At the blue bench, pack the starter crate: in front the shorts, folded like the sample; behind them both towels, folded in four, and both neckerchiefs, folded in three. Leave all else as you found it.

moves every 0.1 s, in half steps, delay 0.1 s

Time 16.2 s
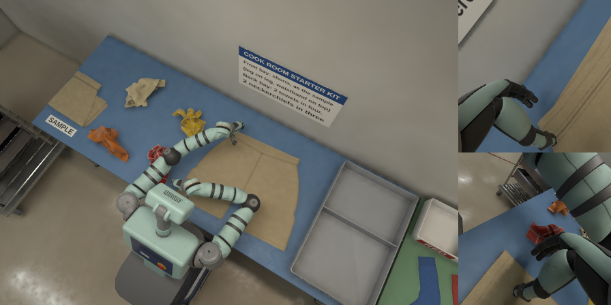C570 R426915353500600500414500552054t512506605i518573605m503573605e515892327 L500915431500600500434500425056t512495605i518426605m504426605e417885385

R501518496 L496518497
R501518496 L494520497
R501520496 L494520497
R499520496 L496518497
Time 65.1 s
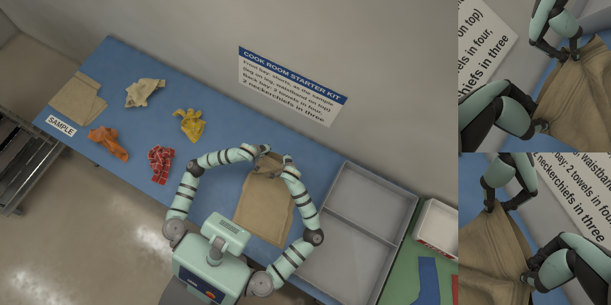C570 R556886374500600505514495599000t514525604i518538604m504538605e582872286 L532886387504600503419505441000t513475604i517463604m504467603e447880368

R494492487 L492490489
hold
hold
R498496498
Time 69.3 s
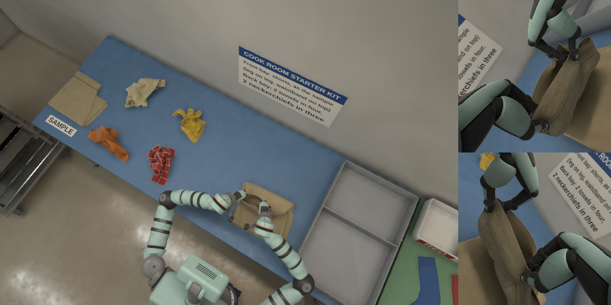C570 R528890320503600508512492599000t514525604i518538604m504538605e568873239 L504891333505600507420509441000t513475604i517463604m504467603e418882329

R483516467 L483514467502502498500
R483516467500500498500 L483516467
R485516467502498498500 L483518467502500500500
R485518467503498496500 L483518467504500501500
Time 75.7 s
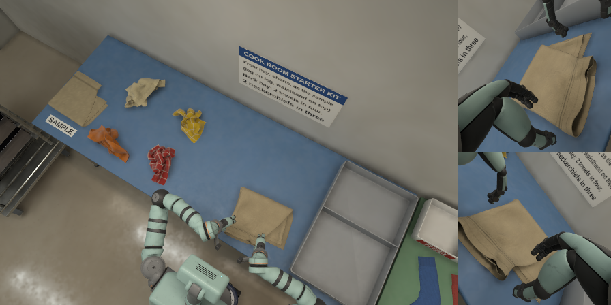C570 R525895280498600498532503595055t512506605i518574605m504573605e576863214 L488901304499600498421497438055t513494604i518427605m503426605e410878330

R557462497503530496500 L518490537502494498500t500501500
R557462497501530496500 L518492537502494498500e512520500
R557462497500528498500 L518492539502494498500e514520500
R557462499500528498500 L518490539502494498500e512514500
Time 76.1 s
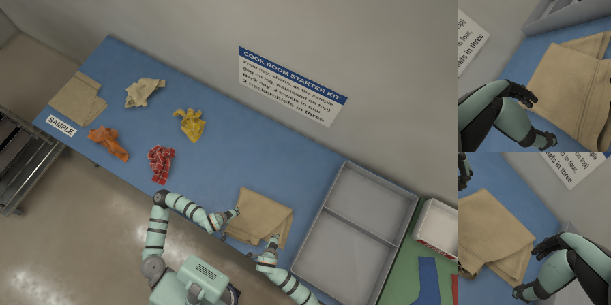C570 R538887280499600499552502585056t512505605i518574605m504574605e576859207 L492899313499600498424498435057t513495604i518426605m503426605e412880330

R555462498500528498500 L518490537502494498500e514512498
R555462497500528498500 L518490537502494498500
R555464497502528498500 L516490537502494498500
R543468497503522496500 L514492528502496498500
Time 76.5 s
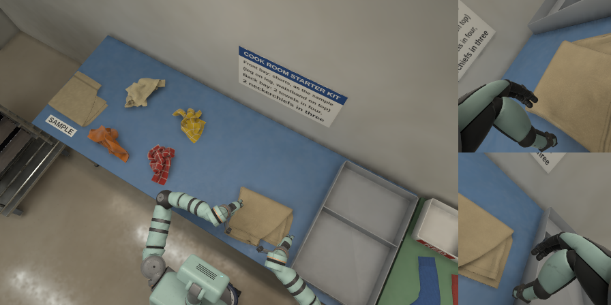C570 R551879280499600499569502572056t512505605i518574605m504574605e576856204 L497898322499600499427499431057t513496604i518426605m503426605e415882330

R531478499501516496500 L509494520502496498500
R514486498500508498500 L503496509
L500496502
hold
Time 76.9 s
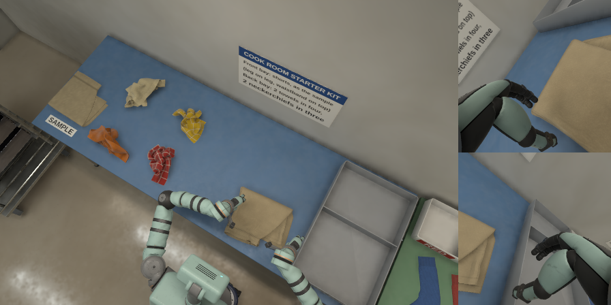C570 R559875280500600500578500563056t512505605i518574605m504574605e575855202 L500897327500600500429500429057t513496604i518426605m503426605e417882330

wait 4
R496496499
hold
hold
hold
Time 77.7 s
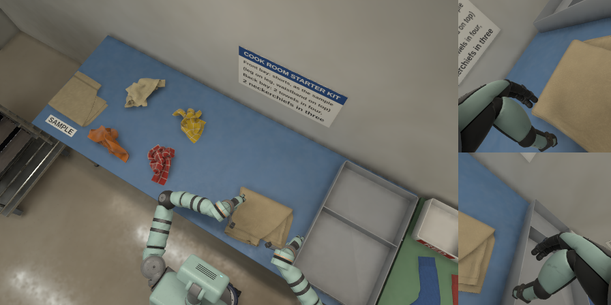C570 R559875280500600500578500563056t512505605i518574605m504574605e575855203 L500897327500600500429500429057t513496604i518426605m503426605e417882330

R496504514500498500500 L499496504500498500500
R496512528498494502500 L504496511498496500500
R495520542498488502500 L509500518498492502500
R494528552500486502500 L511502522498490502500
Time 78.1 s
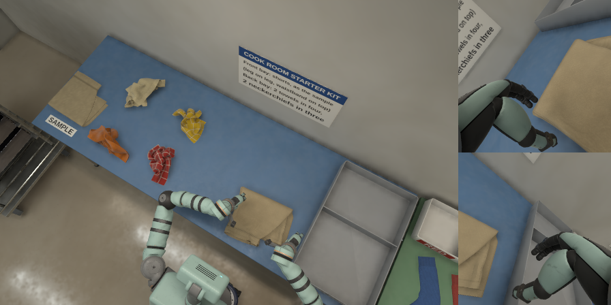C570 R558877284499600499576501566056t512505605i518574605m504574605e575856206 L501897329500600499431499428057t513496604i518426605m503426605e417882329

R495532556500484502500 L513504522498488502500
R496532554498484500500 L513506522500488502500
R496534552498484500500 L511506520500490502500
R496534552500484502500 L511508520498490500500
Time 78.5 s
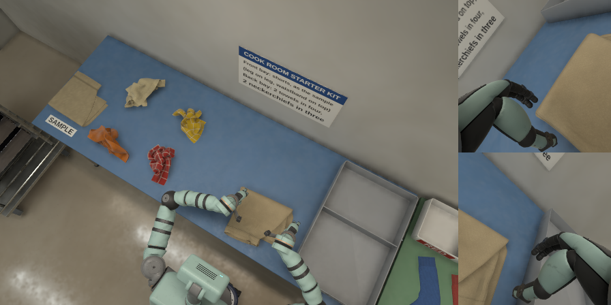C570 R558885297498600497567503574056t512505605i518574605m504574605e575861215 L504899334498600497438497422057t513496604i518426605m503426605e421882329

R496536552500484502500 L513508522498488500500
R498538550500484502500 L513510522498488502500
R498538548500484502500 L513512520498490502500
R499538546500486502500 L513512518498492502500e523518494
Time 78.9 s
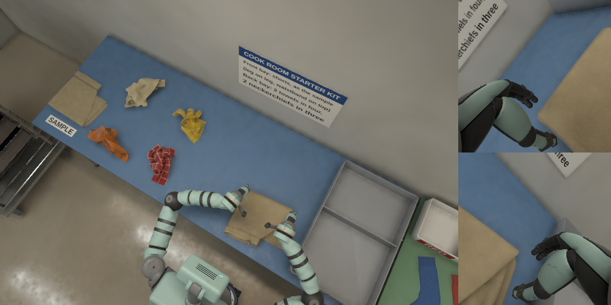C570 R558895310497600495556506583056t512505605i518574605m504574605e574870226 L507902340497600495445494416057t513496604i518426605m503426605e425882328

R501542547498488502500 L513516518498492502500
R501544545498488502500 L513520520498492502500
R499544544499486504500 L513524520498494502500
R502544541499486504500 L511526518498494502500
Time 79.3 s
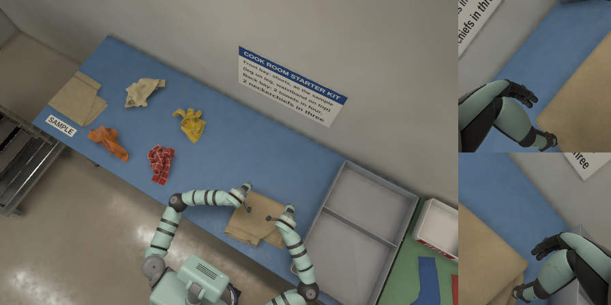C570 R558904319495600492549509587056t512505605i518574605m504574605e572876232 L510907344496600492450491414057t513496604i518426605m503426605e429885327

R501536533498490502500 L508522513500494502500
R501524522500494500500 L507514509500496502500
R498510510 L502504502500498500500
R498500500
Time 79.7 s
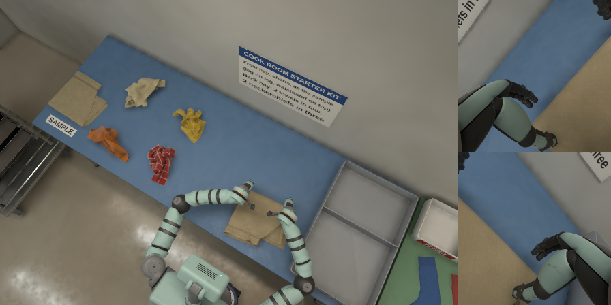C570 R559912326494599491542511590056t512505605i518574605m504574605e570882237 L513911347494599491453489412057t513496604i518426605m503426605e432887325

R498496498500500500500
R498496498
L498498500
R498502498 L498502500
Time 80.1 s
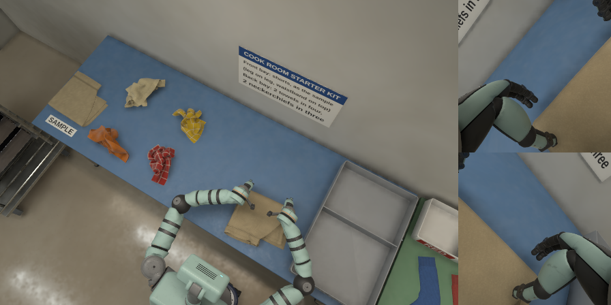C570 R559912326494599491542511590056t512505605i518574605m504574605e569882238 L513911347494599491453489412057t513496604i518426605m503426605e432887325

R498506500 L500506498
R498512500 L500512498
R500516500 L500518500
R500518500 L500520500
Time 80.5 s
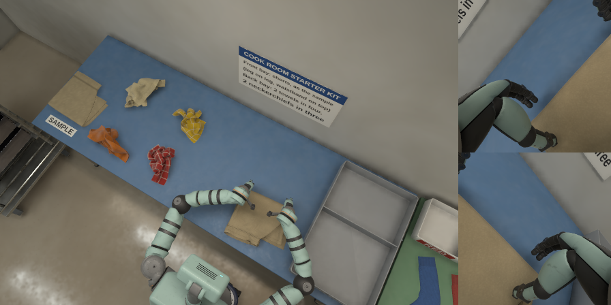C570 R559914326494599491542511590056t512505605i518574605m504574605e569883238 L513914347494599491453489412057t513496604i518426605m503426605e432888325

R498520500 L500520500
R498520500 L500518498
R498518500 L500518498
R500518500 L500518498
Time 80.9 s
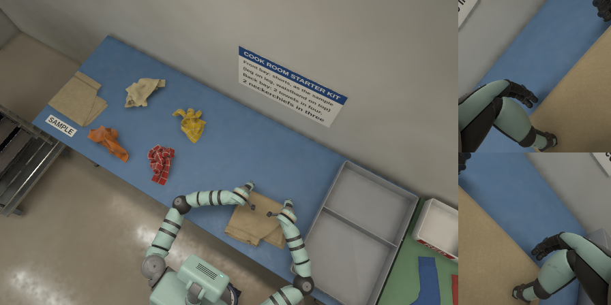C570 R559919326494599491542511590056t512505605i518574605m504574605e570886237 L513919348494599491453489412057t513496604i518426605m503426605e432891325

R500518500 L500518500
R498514498 L498514500
R498510498 L498510500
Rt500499500
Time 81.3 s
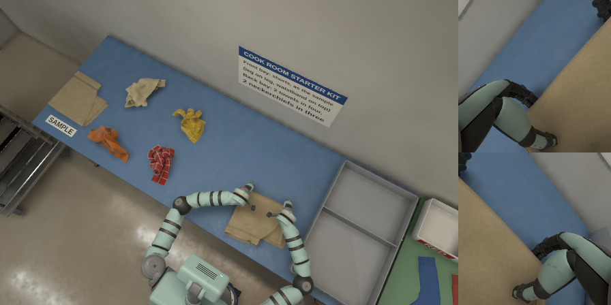C570 R559923327494599491542511590056t513505605i518574605m504574605e570888237 L514923348495599491453489412057t513496604i518426605m503426605e432894325

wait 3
Lt500499500
Rm499501500
hold
hold
Lt500499501
hold
Rm500502501
Lt501498500
Rt500505500i500495500m500495500 Lt500497500i500506500m500505500
hold
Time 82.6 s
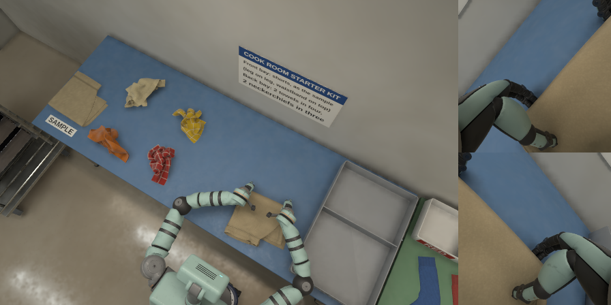C570 R559924327495599491542510590057t513504604i517574605m503574605e570889237 L514924348494599491453489412057t512496605i518426605m503426605e432894325

Rt500505500i500495500 L498500498m500505500
R498500498t500505500i500495500m500495500 Lt500497500i500505500m500505500
Rt500505500i500495500m500495500 Li500505500m500505500
Rt500505500i500495500m500495500 Li500505500m500505500
